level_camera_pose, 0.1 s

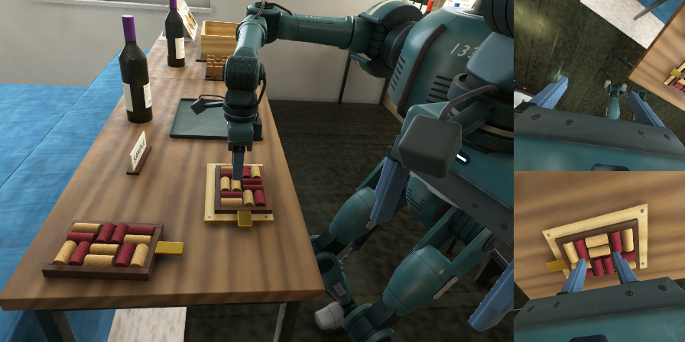R -12 413 622, 0 100 -1, -9 1 100, 49. L 168 215 205, 0 100 0, -37 0 93, 110. Base. Camera 1302, 4 56 83, 100 -8 0
R497603406500600499491501600049 L542554301500600500463500593110 B500500500

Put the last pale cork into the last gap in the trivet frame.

R497594406500600499491501600080
